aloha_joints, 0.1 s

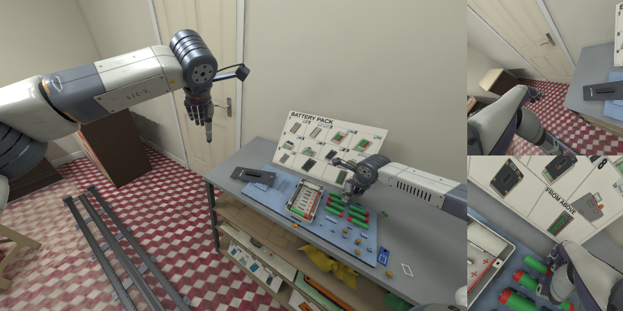R joints 36 85 -50 91 69 -66 60, 454 -579 12, -19 24 -95, 61 -73 -31, 9, tips 17 30 106, 18 64 107, 6 44 74, -10 41 66, -21 39 60. L joints 111 11 -83 82 -106 91 -110, 589 -39 341, 0 0 -100, -100 0 0, 96, tips 15 12 123, 21 -106 124, 4 -106 125, -13 -107 122, -28 -104 102. Torso joints 683. Base. Camera 135 -20 561, 79 -18 -58, -23 -97 0
[1.944, 0.190, -1.457, 1.430, -1.844, 1.592, -1.920, 1.00, 0.015, 0.012, 0.123, 0.021, -0.106, 0.124, 0.004, -0.106, 0.125, -0.013, -0.107, 0.122, -0.028, -0.104, 0.102, 0.631, 1.489, -0.870, 1.582, 1.206, -1.151, 1.048, 0.09, 0.017, 0.030, 0.106, 0.018, 0.064, 0.107, 0.006, 0.044, 0.074, -0.010, 0.041, 0.066, -0.021, 0.039, 0.060, 0.683, 0.000, 0.000, 0.000]

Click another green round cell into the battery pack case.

[1.944, 0.189, -1.457, 1.429, -1.844, 1.592, -1.920, 1.00, 0.015, 0.012, 0.123, 0.021, -0.106, 0.124, 0.004, -0.106, 0.125, -0.013, -0.107, 0.122, -0.028, -0.104, 0.102, 0.630, 1.488, -0.871, 1.582, 1.206, -1.151, 1.048, 0.04, 0.017, 0.033, 0.106, 0.018, 0.059, 0.107, 0.006, 0.044, 0.073, -0.010, 0.041, 0.066, -0.021, 0.039, 0.060, 0.683, 0.000, 0.000, 0.000]
